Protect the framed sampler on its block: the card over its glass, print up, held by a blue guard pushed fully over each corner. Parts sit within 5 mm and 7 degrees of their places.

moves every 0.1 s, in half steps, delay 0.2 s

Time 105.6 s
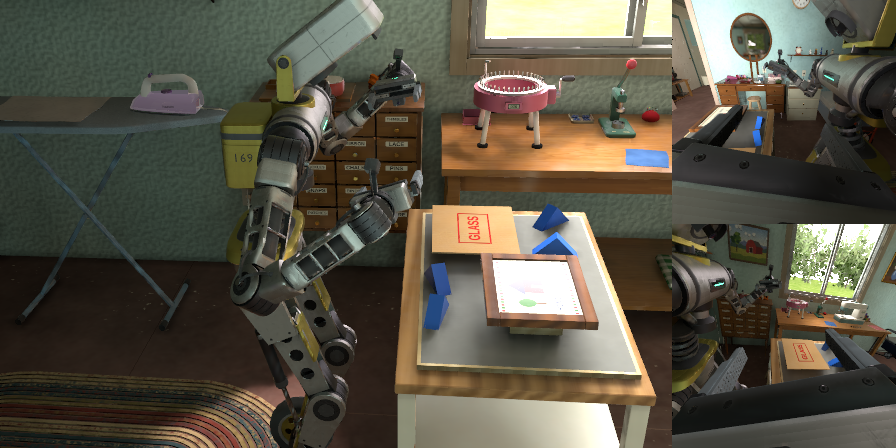C526 R525657620524507597591464480110e456696582 L533653743484507402404521517110e490699804

hold
B500500498
B500500493
B500500487
B500500480
B500500472
B500500465
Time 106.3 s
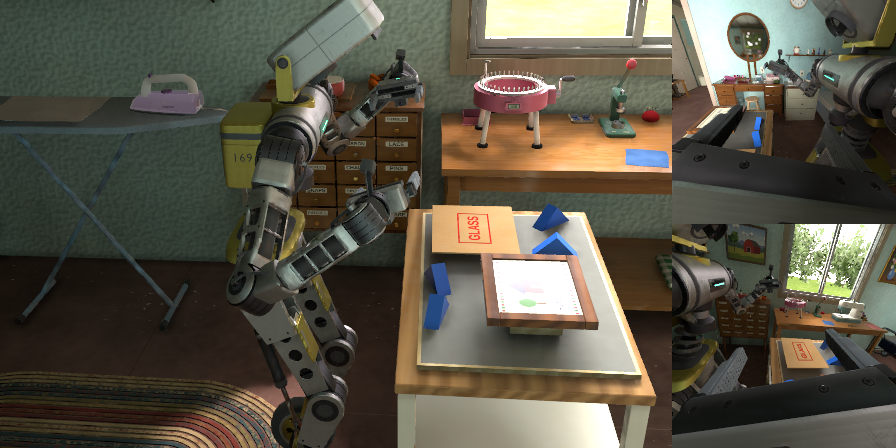C526 R523657619527507596590464477110e454696582 L535653741481507402404521520110e493699804

B500500459
R498500499 B500500454
B500500448
L501500497 B500500442
B500500437
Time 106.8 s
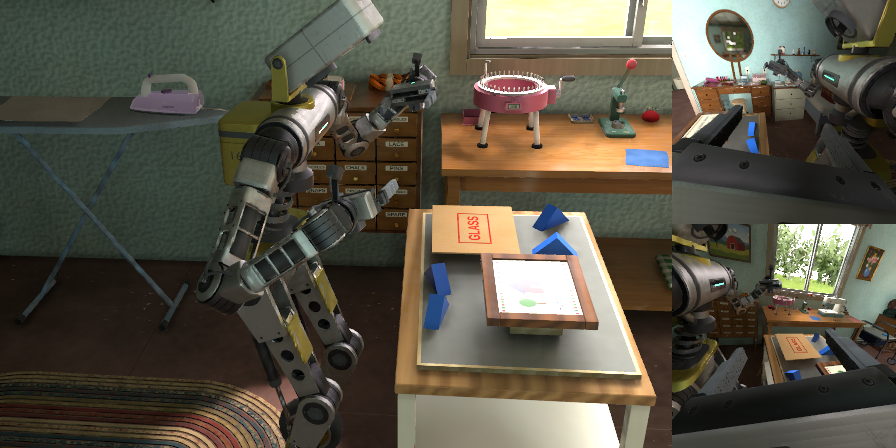C526 R511657610541507591586464464110e439697584 L540653730467507406408521534110e507699799

B500500433
B500500429
B500500425
B500500422
B500500419
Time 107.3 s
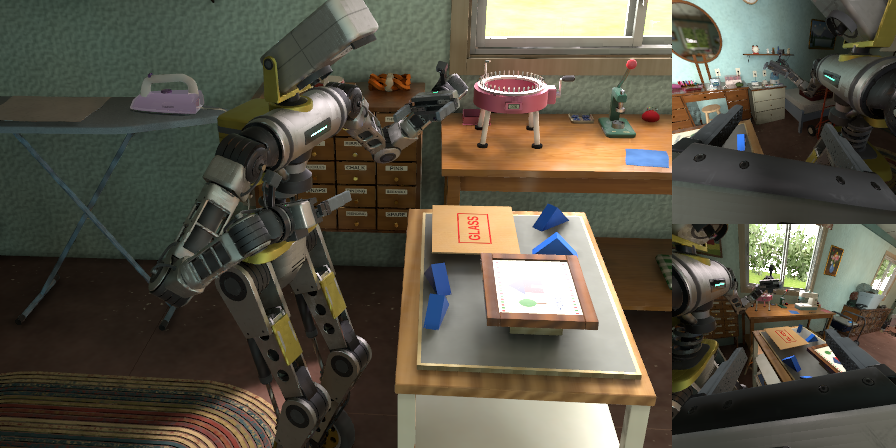C526 R486657600564507577573464442110e408697596 L547653707443507418421521557110e535699781

B500500417
B500500415
B500500414
B500500414
B500500414
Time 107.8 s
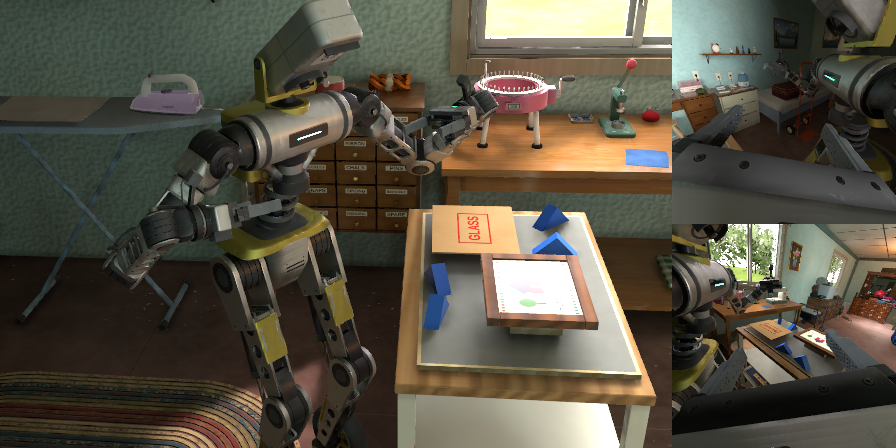C526 R459657597583507556554464424110e385697612 L547653683422507437440521577110e554699761

B500500415
B500500416
B500500418
B500500420
B500500423
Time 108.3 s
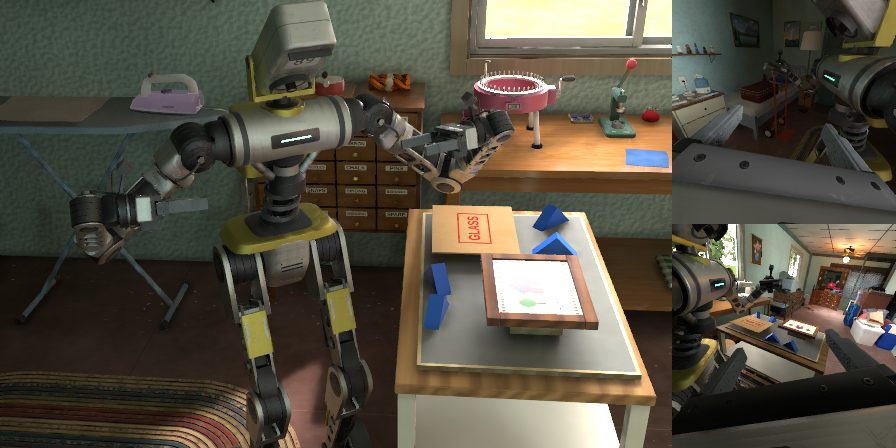C526 R428657603596507527528464411110e363697641 L538653657407507465467521592110e570699729

B500500426
B500500430
B500500435
B500500440
B500500445
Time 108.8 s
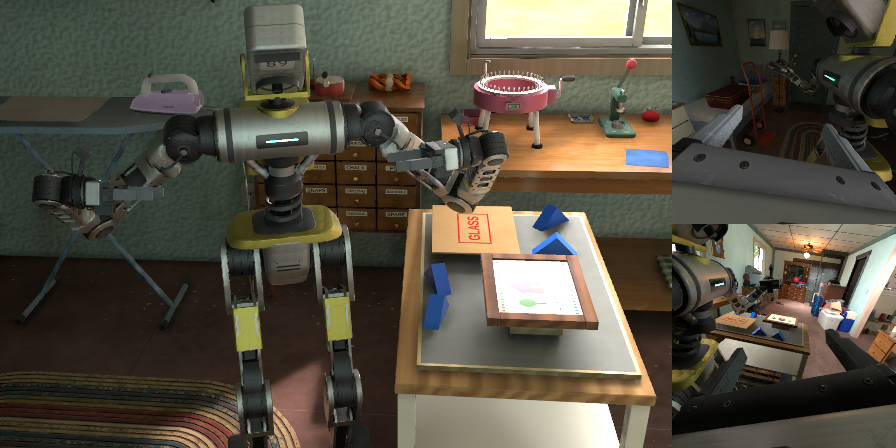C526 R404657616600507500502464407110e351697671 L525653638401507492494521598110e575699697

B500500450
B500500456
B500500463
L502500502 B500500469
B500500476
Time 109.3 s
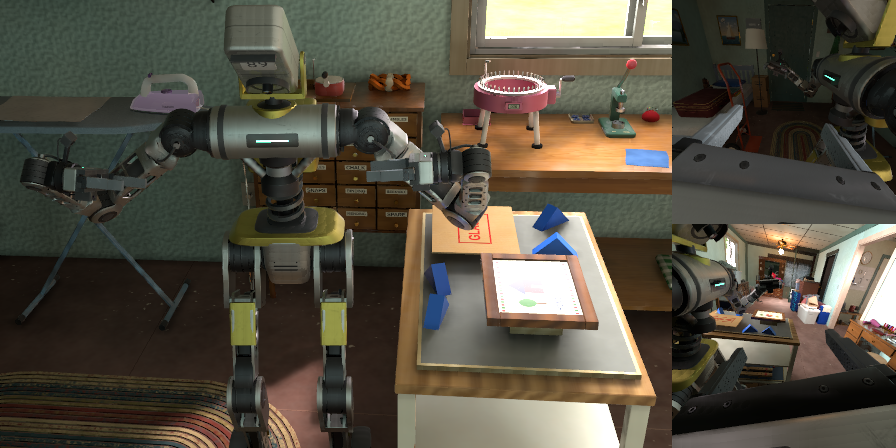C526 R390657628598507481485464408110e349697693 L513653627401507511512521597110e573699675

R502500498 B500500482
B500500489
B501500496
B509500500
B522500500
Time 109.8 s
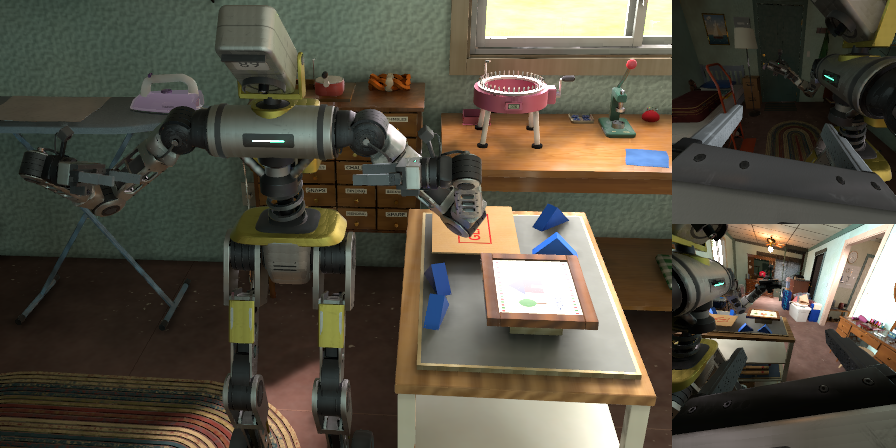C526 R386657633596507474478464409110e349696703 L508653624402507518519521596110e571699666

B537500500
B549500500
B557500499
B561500499
B560500500
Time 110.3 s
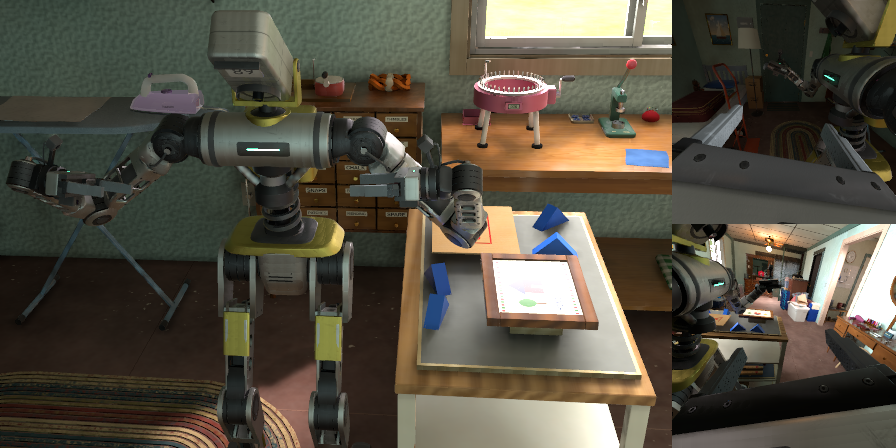C526 R384657616596507474478464409110e347697689 L506653607402507517518521596110e569699652

B555500500
B546500499
B534500499
B520500500
B507500502
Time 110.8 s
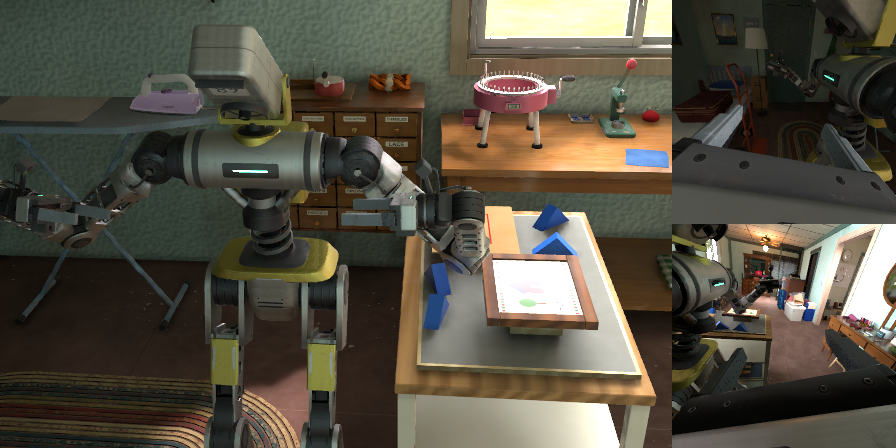C526 R380657587596507474478464409110e343696659 L502653577402507518519521596110e565699622

B499500506
B498500513
B499500522
B501500531
L502500500 B501500539
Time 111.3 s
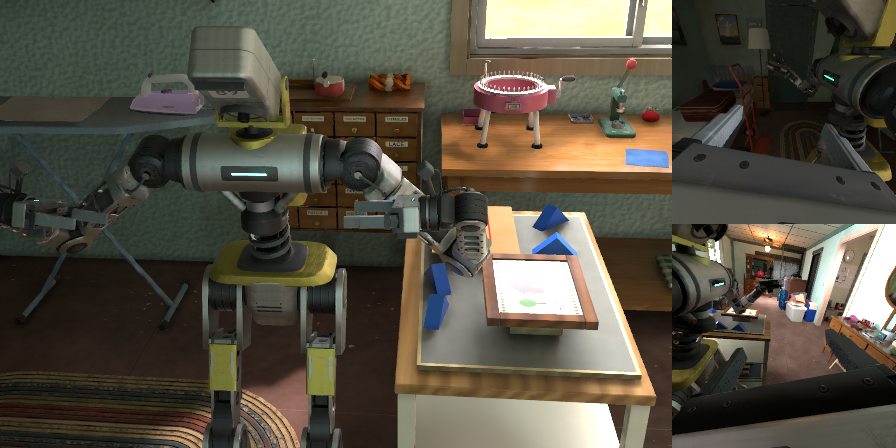C526 R382657582597507478482464409110e342696650 L504653577401507514515521597110e565699621

R502500500 B501500546
B500500552
L500500502 B500500558
B500500564
B500500570
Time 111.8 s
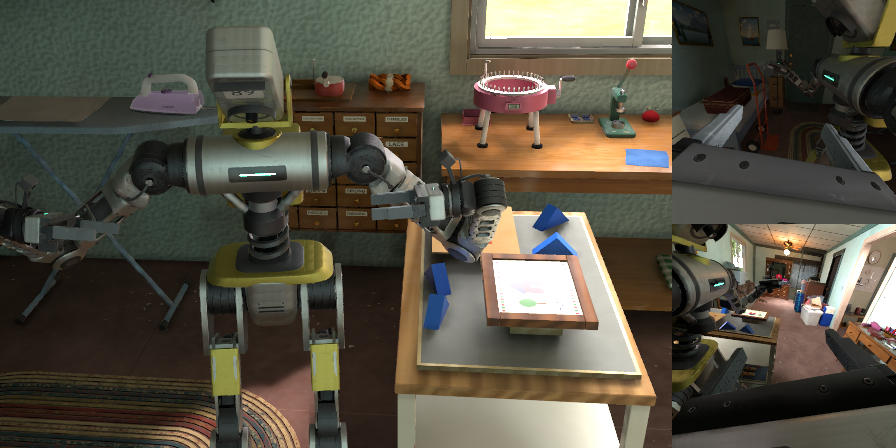C526 R393657571600507493496464407110e343696635 L515653585400507499500521598110e568699635

R500500498 B500500574
B500500578
B500500581
B500500583
B500500584
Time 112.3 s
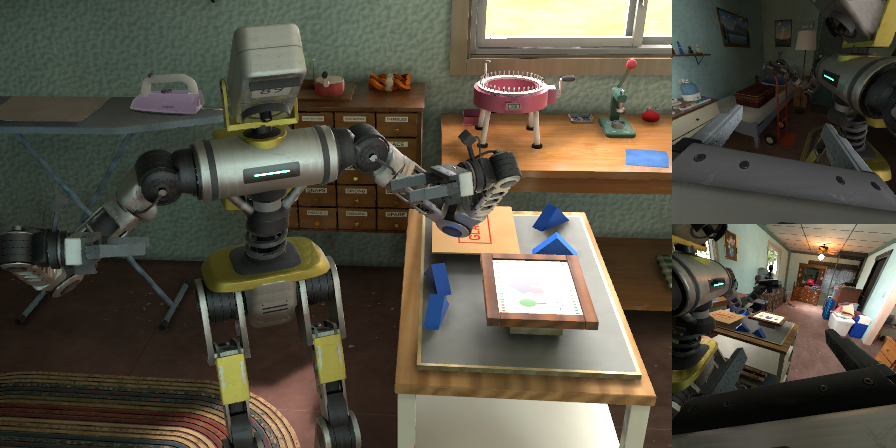C526 R415657557598507520521464409110e350696606 L529653603404507472474521594110e567699665

B500500584
B500500583
B500500582
B500500581
B500500578
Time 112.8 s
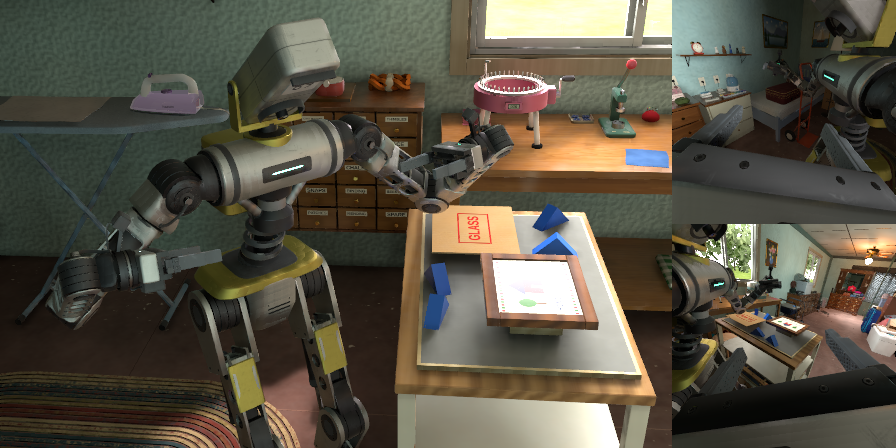C526 R445657549587507549548464420110e367696575 L539653628418507444446521582110e556699698

B500500574
L500500500 B500500569
B500500564
B500500558
B500500552
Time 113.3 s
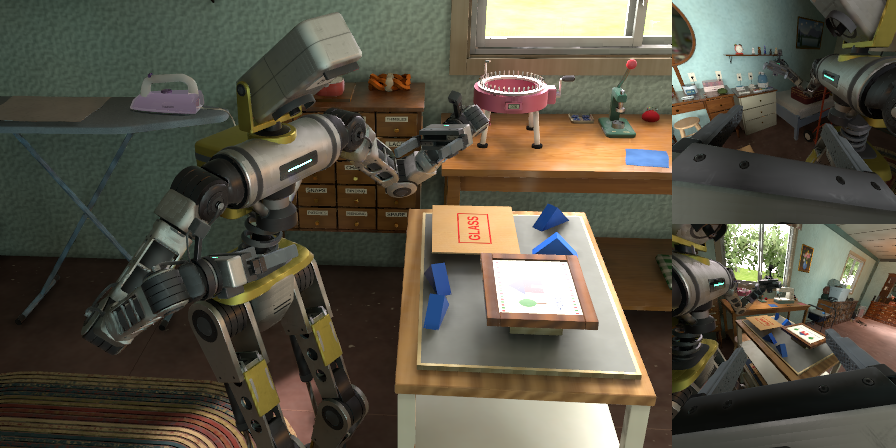C526 R472657550570507571568464436110e391696553 L541653651436507423426521564110e537699724

B500500545
B500500538
B500500530
R498500501 B500500522
R497500499 L501500497 B500500513
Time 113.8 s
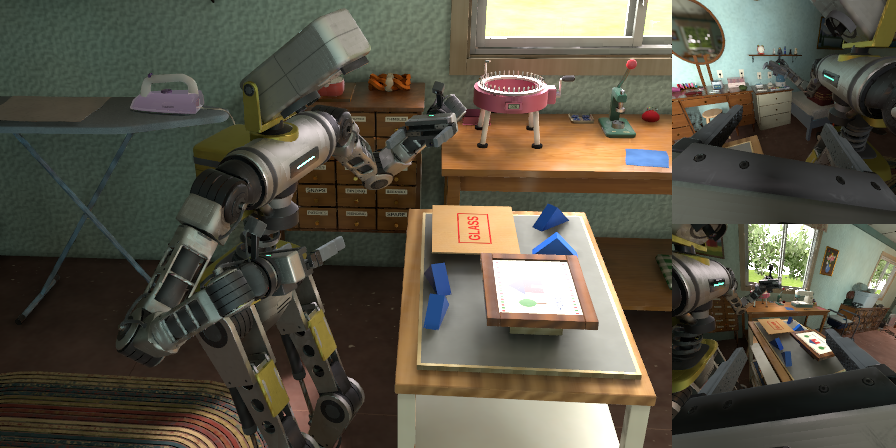C526 R489657554557507582578464449110e410696543 L539653666450507414416521550110e522699738

hold
hold
hold
hold
hold
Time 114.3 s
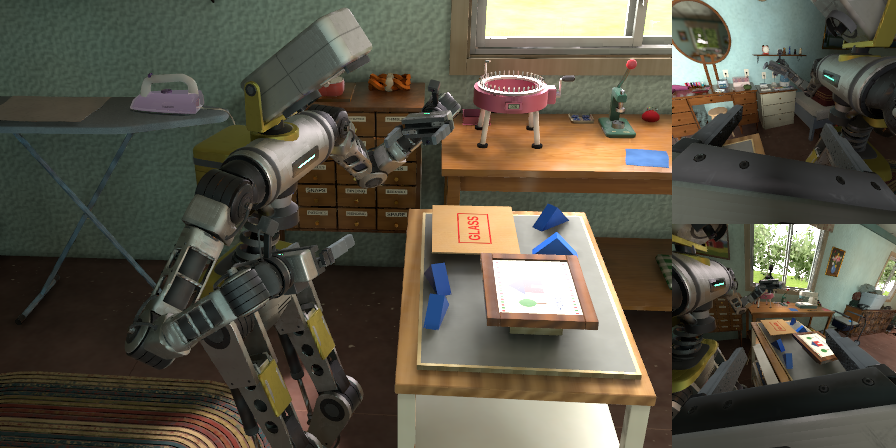C526 R492657555554507584580464452110e414697541 L539653668453507412414521547110e518699741

R500508500e500508500 L500508500e500508500
R500522500e500522500 L500522500e500522500
R500536500e500536500 L500536500e500536500
R500548500e499546503 L500548500e497546499
R500554500e498550505 L500554500e495550498
R500552500e500548504 L500552500e495548498
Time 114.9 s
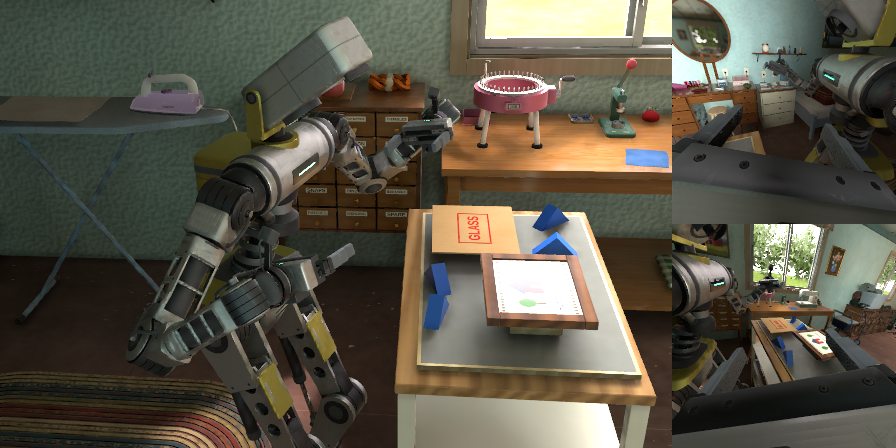C526 R492663555554507584580464452110e414701542 L539659668453507412414521547110e518703741

R500544500e500542500 L500544500e499542498
R500538500e501540497 L500538500e503540501
R500540500e499542498 L500540500e502542499
R500542500e500542500 L500544500e500542500
R500542500e500542500 L500542500e500542500
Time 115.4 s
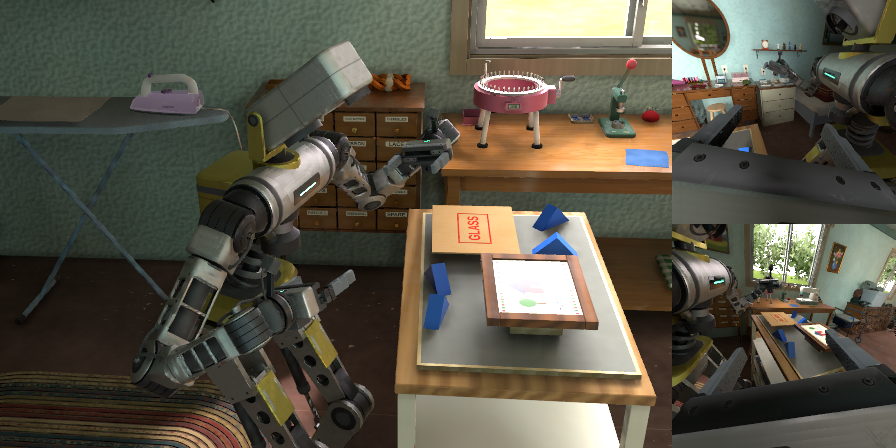C526 R492675555554507584580464452110e414713542 L538672668453507412414521547110e517716740

R500536500e501540497 L500536500e504538503
R500524500e503532492 L500524500e509530504
R500510500 L500510500
hold
hold
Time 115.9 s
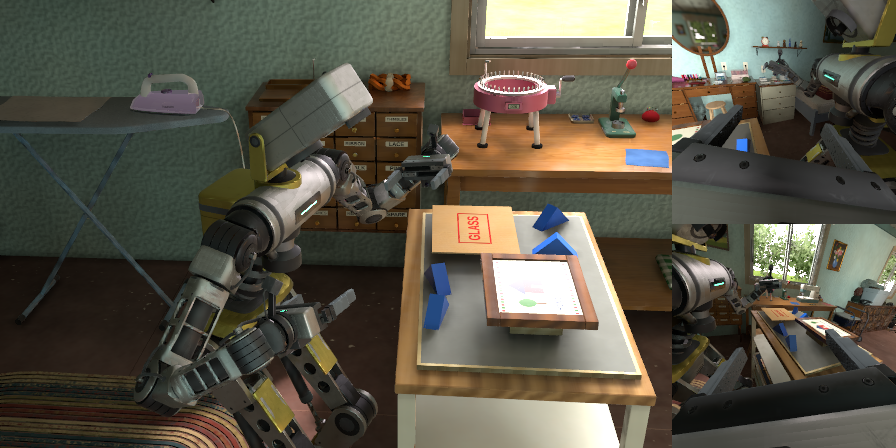C526 R492684555554507584580464452110e414724542 L539681668453507412414521547110e517726741

hold
hold
E499497
E495481
E490458
E486440
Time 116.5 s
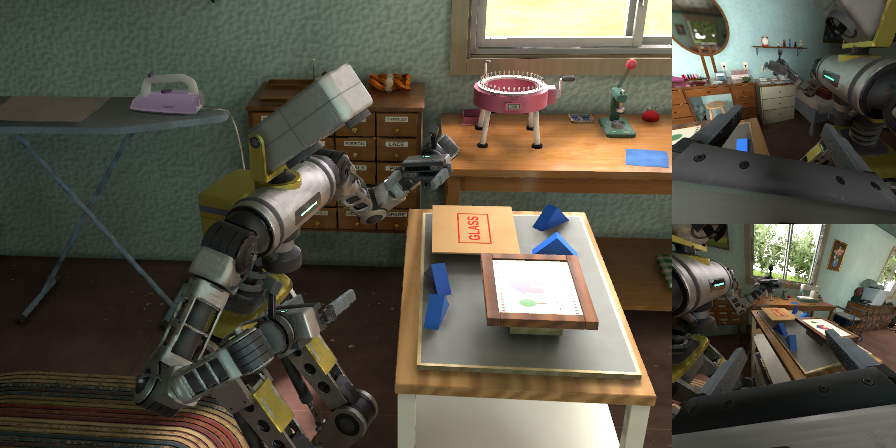C526 R492684555554507584580464452110e414724541 L539681668453507412414521547110e518726741

E487443
hold
hold
hold
hold
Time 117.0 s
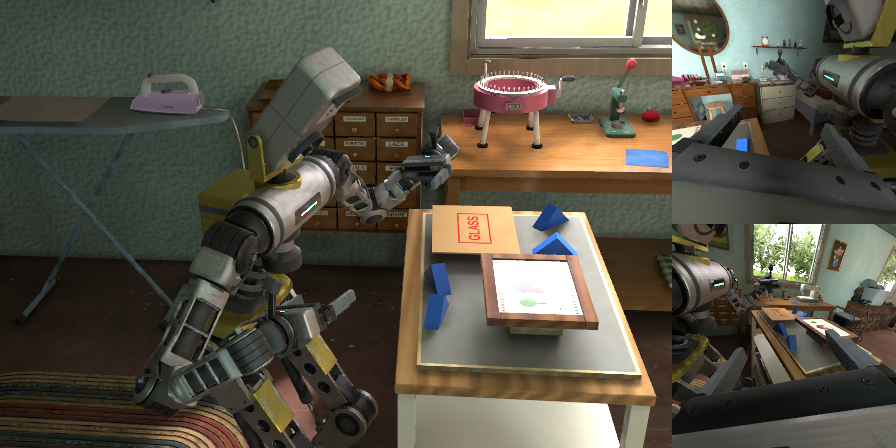C526 R492684555554507584580464452110e414724541 L538681668453507412414521547110e518726741

hold
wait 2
R506506506495498503467 L502500503501496506483
R513512511492498507460 L506500506506492513460
R530522522487498510464 L509502511508486521460
R544530530484496512500 L512502516509482527478
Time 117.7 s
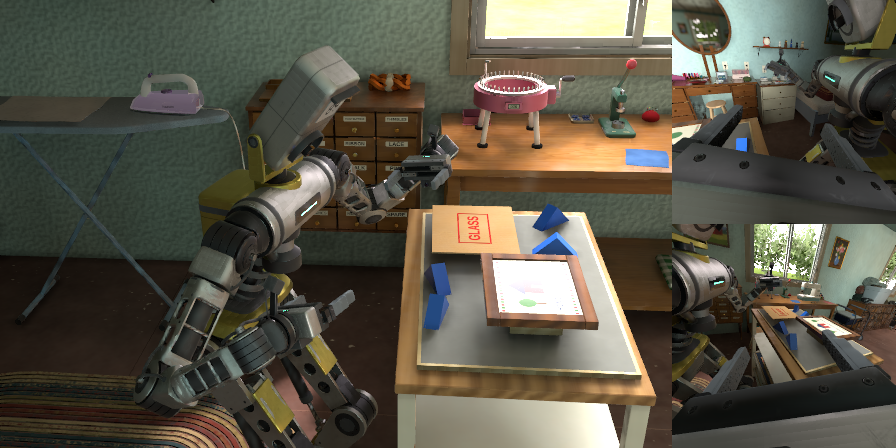C526 R492685556553510584581464453086e414724541 L539681669454506411413518546096e517726741

R550532535484496512500 L517504525510480532500
R552532539486498511500 L521506534510480532500
R553530541486500511500 L526508543509480530500
R551528542486500511500 L529512548507480531500
R551528542486502511500 L532514556505480532500
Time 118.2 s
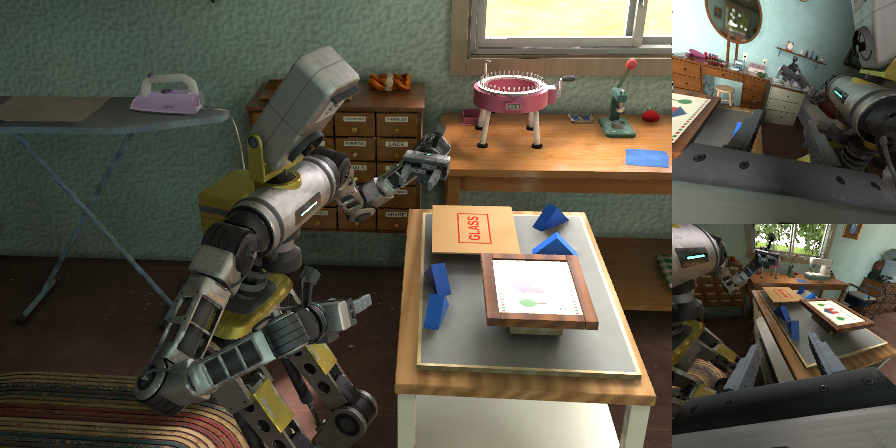C526 R504693565549526583585467460065e417717534 L543682675469504405405491531058e509726745

R550526544487502510500 L536516563505478532500
R550524544486502511500 L539520568505478532500
R551524546487500513500 L540522569503480531500
R550522547487500513500 L540524574503480531500
R550522547486502511500 L542528577503480531500
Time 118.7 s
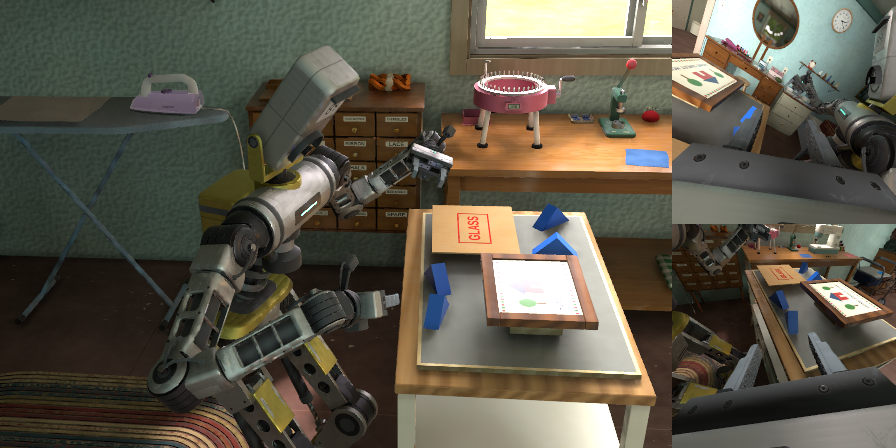C526 R518700576546542579589471464065e426709526 L553686692487503401408462511058e501725748

R548520548484502512500 L543530579501480532500e487480517
R549518550483502515500 L546532580498480532500e492478517
R547518551483502515500 L546536580498480532500
R545518550482502513500 L546538580499482533500
R541516548481502514500 L544540576499482533500
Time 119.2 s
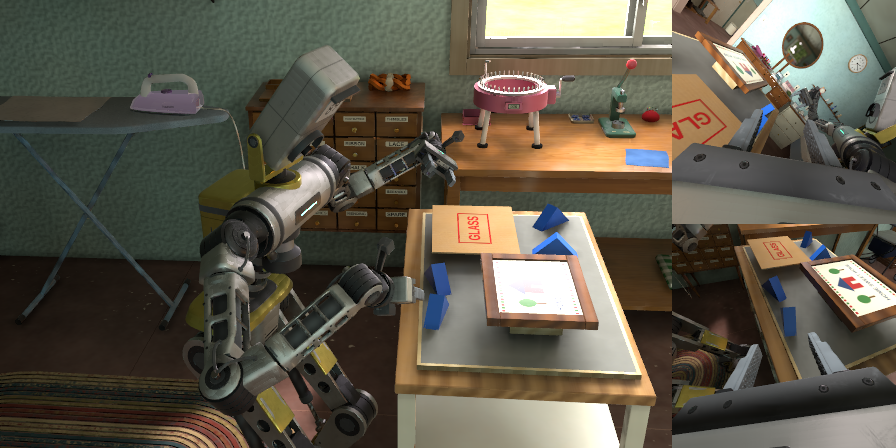C526 R531706589540557571592478467065e448710525 L564694713505501400423436495058e497721751

R540514546482502516500 L543542575496482533500
R536514544482504516500 L541542571496482533500
R530514542480504517500 L539542568495482534500
R525512537480502517500 L536542563495484534500
R524510532482502516500 L535542558495484534500
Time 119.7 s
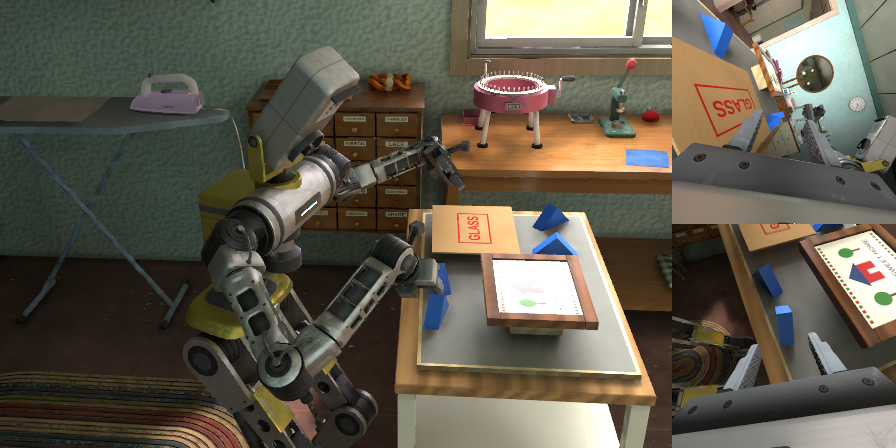C526 R541710602532574559594485468065e473707530 L576705733521502402448416487058e500715755

R521510527482502516500 L531540551495486534500
R516512526482502516500 L527540544493486535500
R514514522482502516500 L526540538493486535500
R510514520483504515500 L524540532492488533500
R508512516487502513500 L518534522495492526500
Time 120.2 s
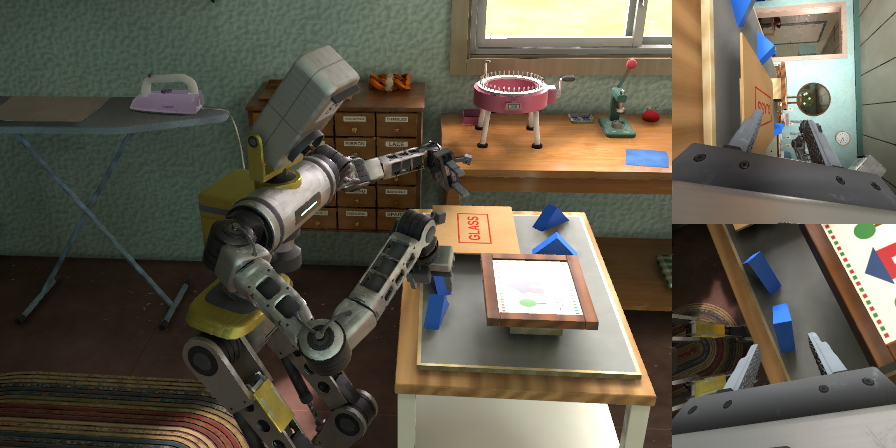C526 R547713610520587544595494468065e491701539 L584716747533505406479403488058e507709757

R506512510490502511500 L513528513496494521500
R503508505494502506500 L506518506498496513500
R501504502497500502500 L504510502499498505500
hold
hold
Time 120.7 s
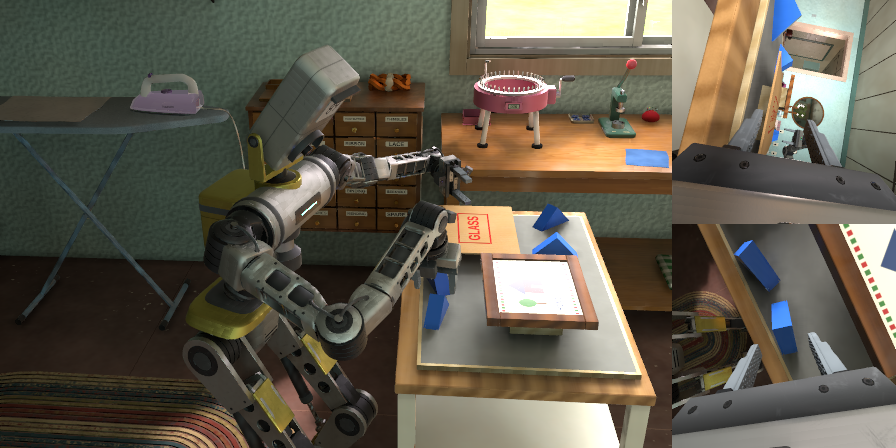C526 R548716613513593535594500466065e498697545 L587723752537508407498400491058e513707757

hold
R501512506 L503502493
R505526511 L508504486
R507540519 L512506477
R508548521 L516506472
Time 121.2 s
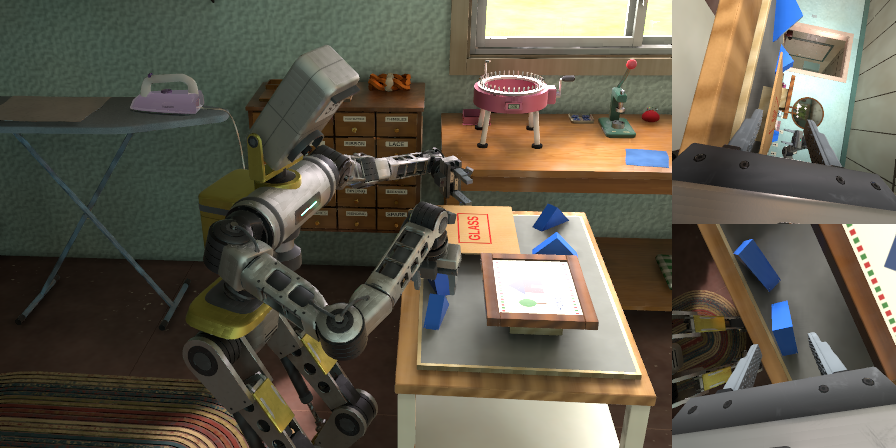C526 R549718614512593535594500467065e498697545 L588724751537508407499400491058e513707756

R508548521 L515506470
R506542517 L514504473
R505538516 L510502475
R506536513 L509500476
R503526510 L507502481
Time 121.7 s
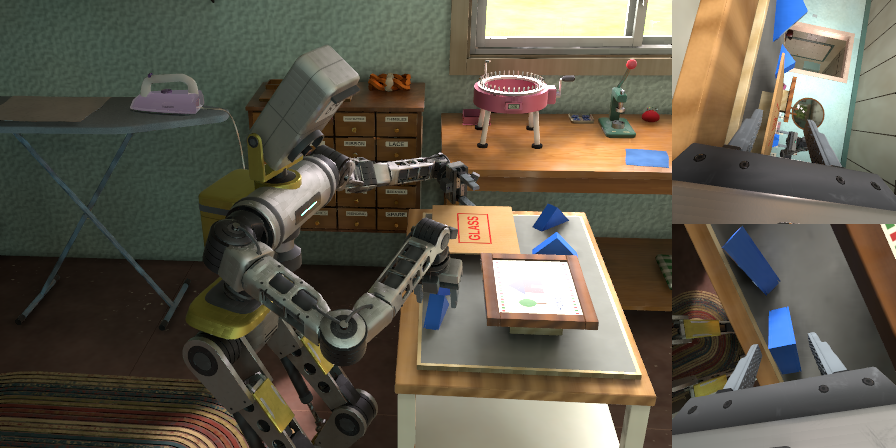C526 R550729619512593535594500467065e499702548 L592725744537508407499400491058e512710755

R501518506 L504502488
R502508503
R501502502 L502500499
hold
R500500500500500500460 L500500500500498500460
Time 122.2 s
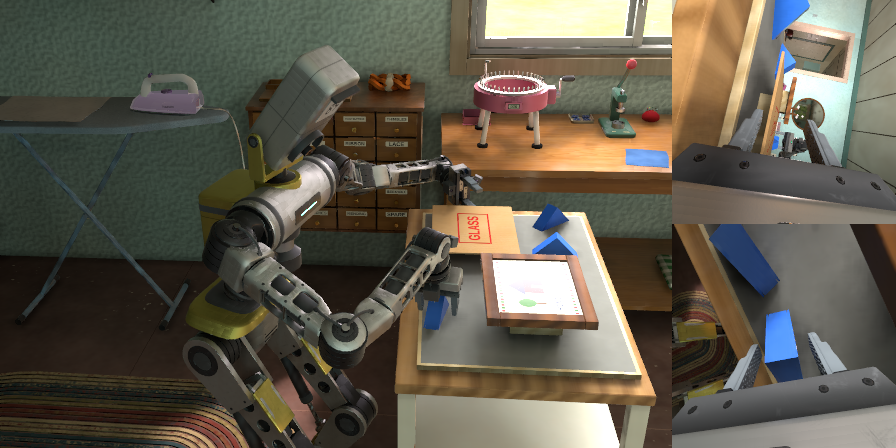C526 R551735621512593535594500467065e499705550 L593725740537508407499400491058e511711755

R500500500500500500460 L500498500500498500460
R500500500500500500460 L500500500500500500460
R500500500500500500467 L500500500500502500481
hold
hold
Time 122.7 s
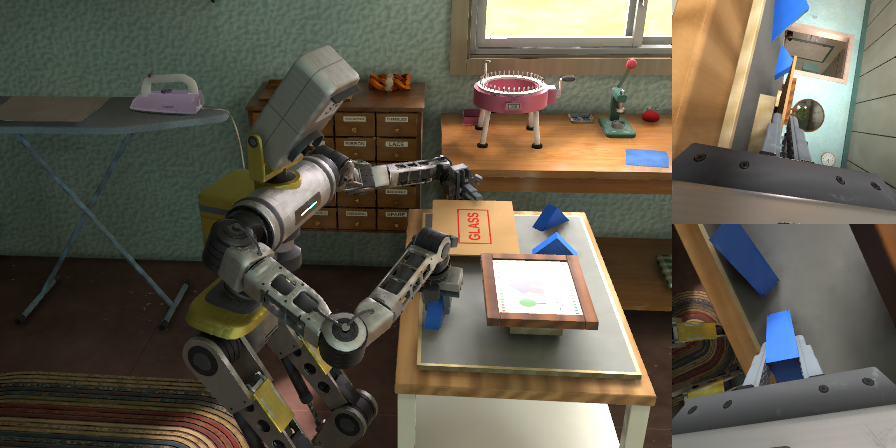C526 R551735621513593535594500467032e499705550 L593725740538508408499400491003e510712755

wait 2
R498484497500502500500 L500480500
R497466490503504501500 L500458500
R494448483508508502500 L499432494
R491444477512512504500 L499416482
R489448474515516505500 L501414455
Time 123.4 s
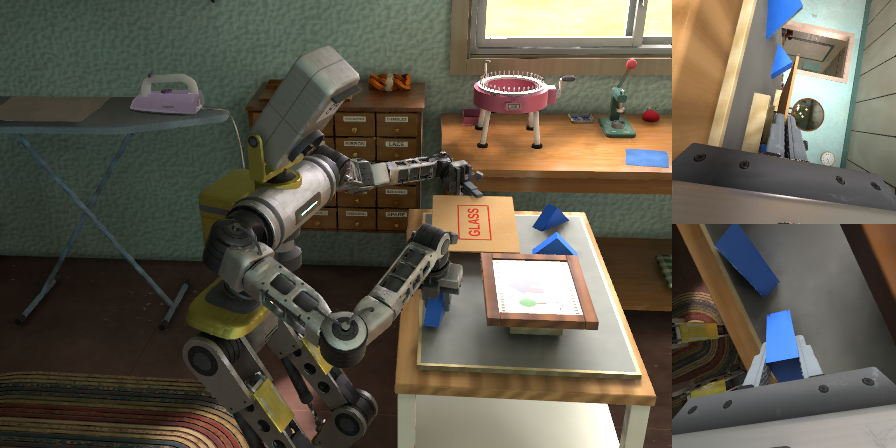C526 R551731620513593536594500466033e499704549 L593721740537508408499400491003e510710756

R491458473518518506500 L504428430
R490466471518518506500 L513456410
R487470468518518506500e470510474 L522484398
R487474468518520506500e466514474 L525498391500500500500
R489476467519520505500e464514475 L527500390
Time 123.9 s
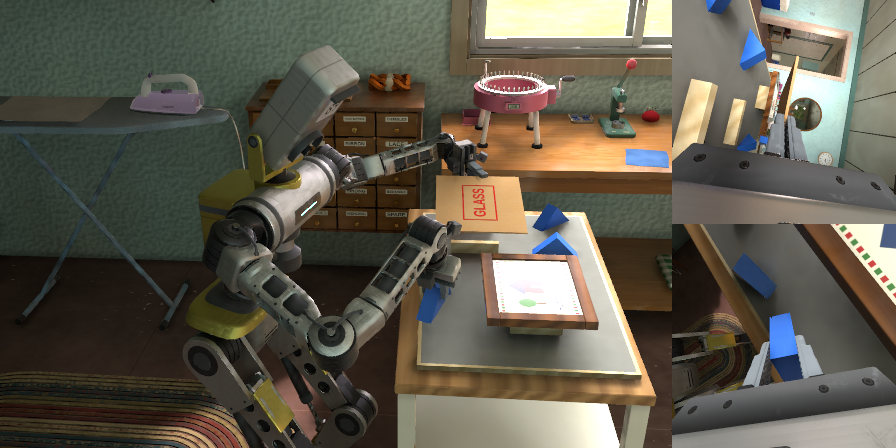C526 R548719613515587546588510453032e494702542 L594702726537508408499400491003e505709758

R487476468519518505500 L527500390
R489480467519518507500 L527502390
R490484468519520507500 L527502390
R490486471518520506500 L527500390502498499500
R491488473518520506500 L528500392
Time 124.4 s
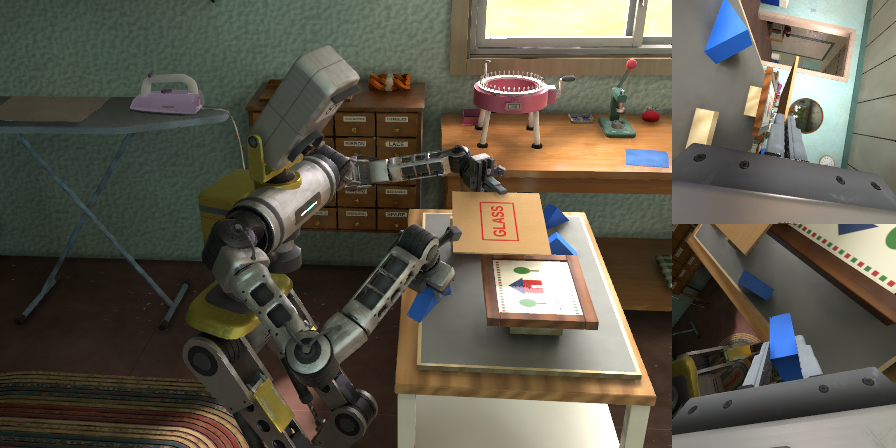C526 R545712604520579558577523441032e484705536 L601702697537508408499400491003e510709756

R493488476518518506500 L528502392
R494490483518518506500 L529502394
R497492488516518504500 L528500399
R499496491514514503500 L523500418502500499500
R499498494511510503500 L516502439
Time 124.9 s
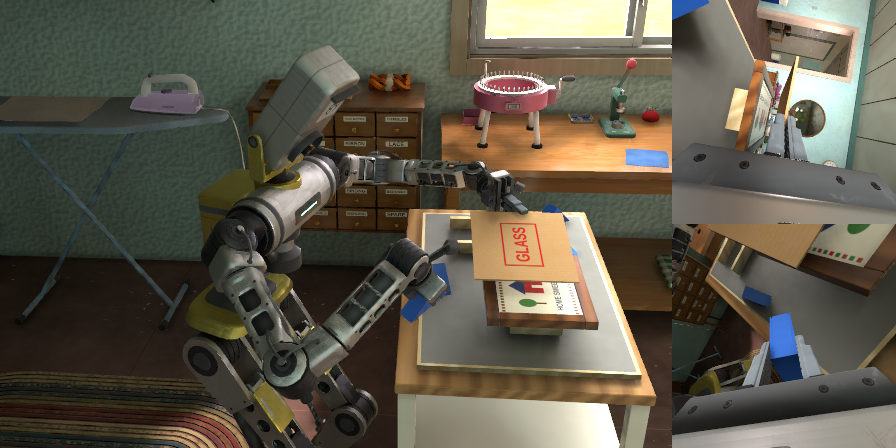C526 R543709598527570566564538433032e475708531 L608702667538508408499400491003e525704753

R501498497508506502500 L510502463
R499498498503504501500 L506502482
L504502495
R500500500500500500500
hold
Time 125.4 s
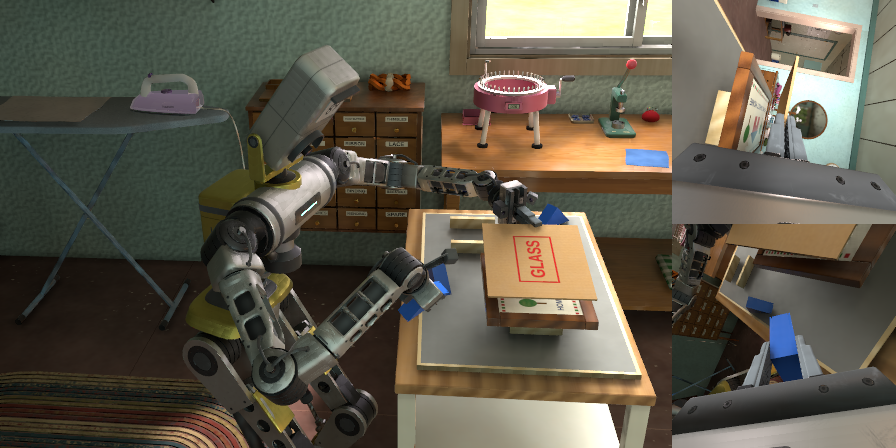C526 R543708596531565569558545432032e470710530 L612702653538509408498401490003e534705746

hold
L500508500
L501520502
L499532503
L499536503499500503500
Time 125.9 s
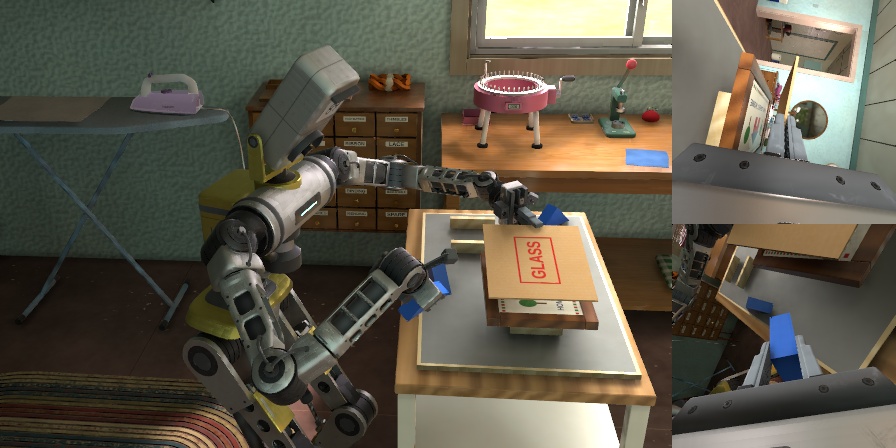C526 R543708596531565569557545432032e470710530 L612702652538509408498401490003e534705746

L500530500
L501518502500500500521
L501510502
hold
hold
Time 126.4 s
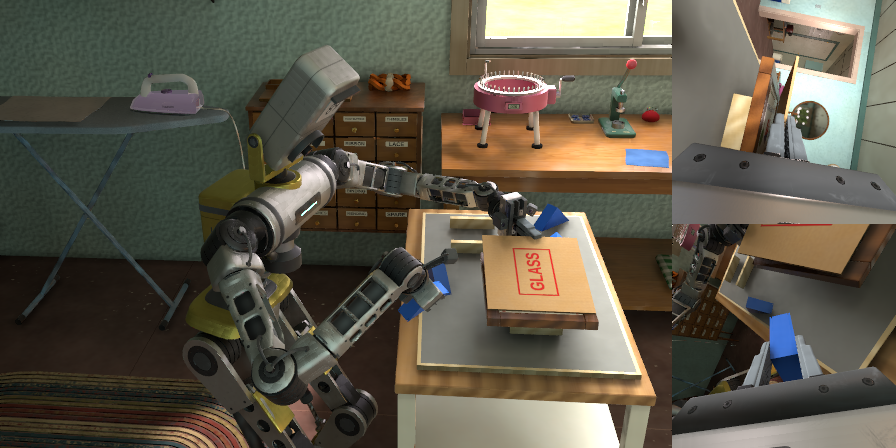C526 R543708596531565569558545432032e470710530 L612710653538509408499401490011e532710745

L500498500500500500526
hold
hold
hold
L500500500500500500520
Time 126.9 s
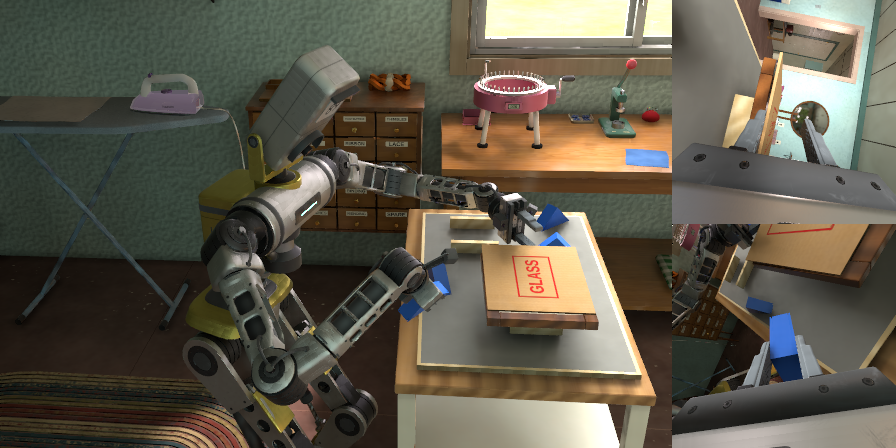C526 R543708596531565569558545432032e470710530 L612710653538509408499401490050e532710745

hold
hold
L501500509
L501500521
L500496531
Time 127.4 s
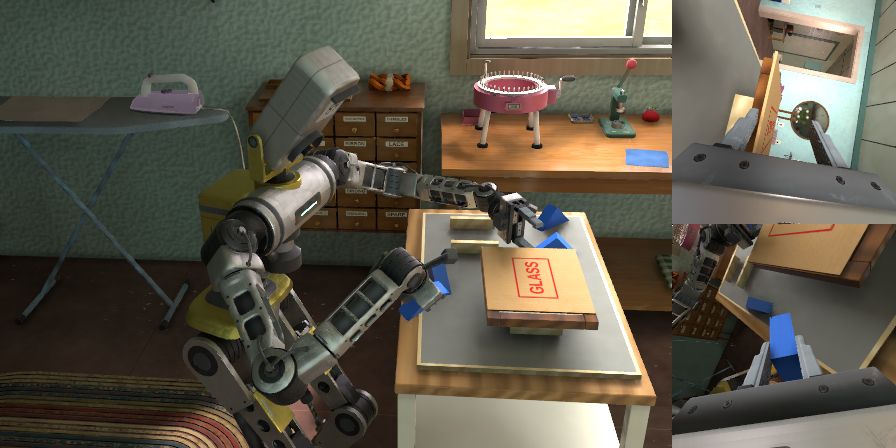C526 R543708596531565569558545432032e470710530 L612710653538509408499401490070e532710745

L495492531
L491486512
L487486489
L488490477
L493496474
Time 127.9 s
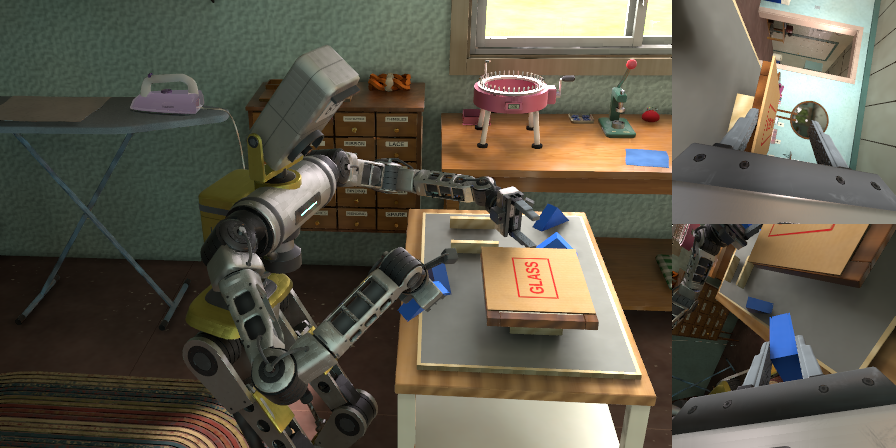C526 R543708596531565569558545432032e470710530 L611708658538509408499401490070e530708748

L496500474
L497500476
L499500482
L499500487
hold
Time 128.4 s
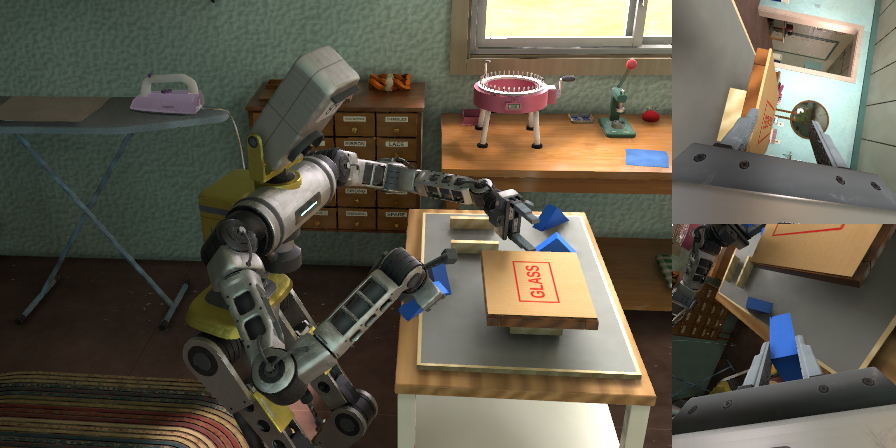C526 R543708596531565569558545432032e470710530 L610707652538509408499401490070e531707747

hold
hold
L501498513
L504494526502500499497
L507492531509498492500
